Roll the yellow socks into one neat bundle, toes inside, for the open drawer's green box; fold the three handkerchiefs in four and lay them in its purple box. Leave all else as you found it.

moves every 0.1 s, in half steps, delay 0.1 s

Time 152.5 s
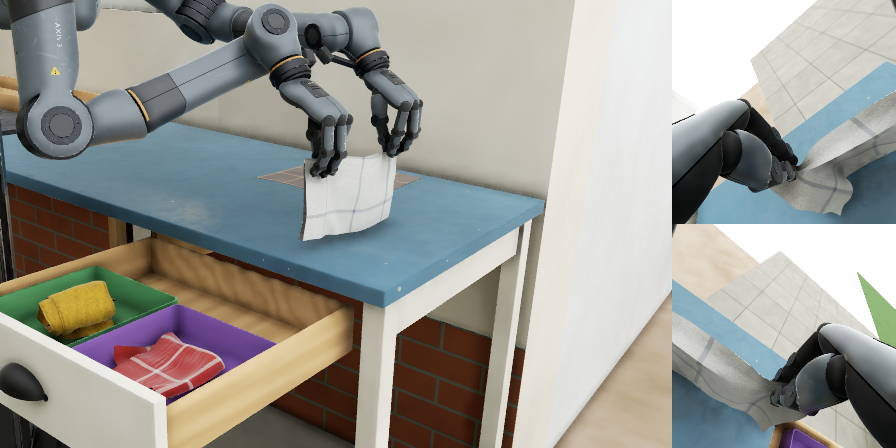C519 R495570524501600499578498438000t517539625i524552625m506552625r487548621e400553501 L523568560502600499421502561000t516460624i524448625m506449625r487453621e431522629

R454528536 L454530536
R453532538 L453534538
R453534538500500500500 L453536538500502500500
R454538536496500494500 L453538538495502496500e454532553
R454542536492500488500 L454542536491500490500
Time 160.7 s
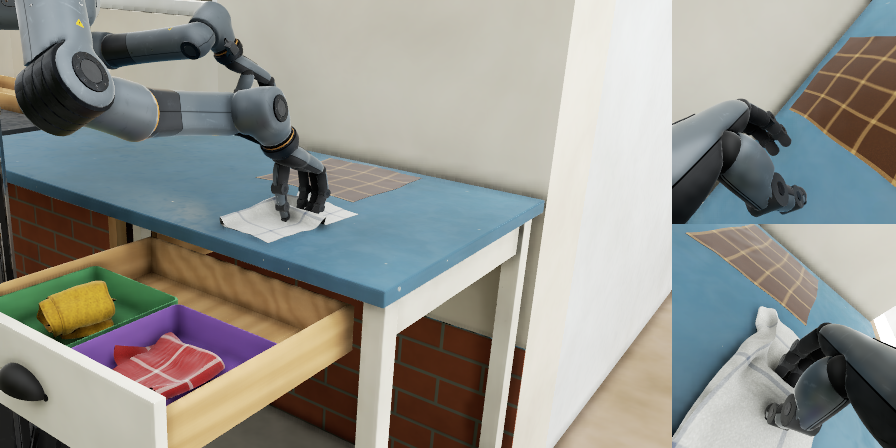C519 R485598561500600500564500576026t516523624i525567624m506565624r486561621e418535471 L458571653500600500419500442050t517486624i527420624m506420624r484420621e351540664

Rt500506500i500496500m500496501r501494500
Rt501506500i500496500m500496501r501494500
Rt501506500i500495500m500496500r501494500
Rt501506500i500495500m500495500r501494500
Rt500507500i500495500m500495500r501494499
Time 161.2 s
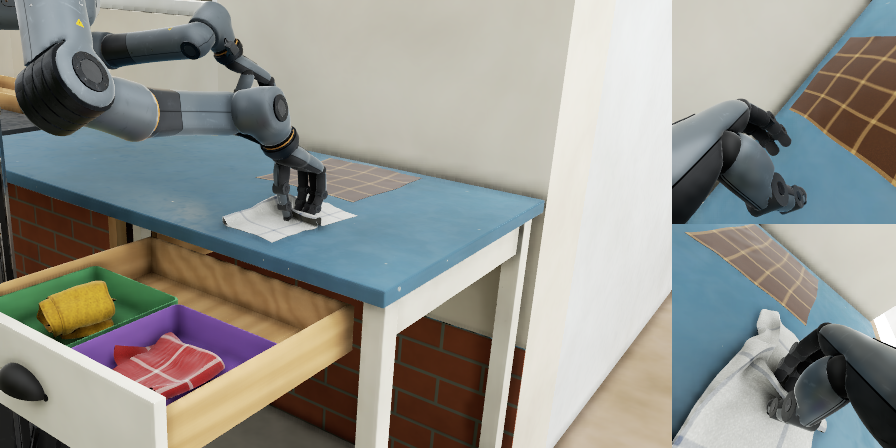C519 R485598561500600500564500577015t517529624i525561625m506559624r487552622e418535471 L458571653500600500419500442050t517486624i527420624m506420624r484420621e352540664

Rt500507499i500495500m500495500
Rt500508499i500495500m500495500
Rt500508499i499494500m500495500r500499500
Ri499494500m500495500
Rt501502500i499493500m500494500
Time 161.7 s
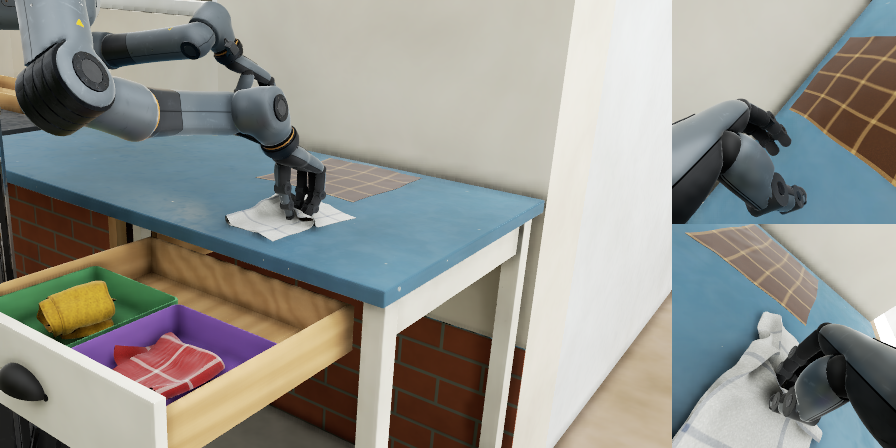C519 R485598561500600500564500577005t516533624i524556625m506554625r487548621e418535471 L458571653500600500419500442050t517486624i527420624m506420624r484420621e351540664

Rt501502499i499492498m500499499
Rt501509498i500494498m500497498
Rt502518495i499492496m500495497
Rt502524492i499489495m500493497
Rt503524492i499488495
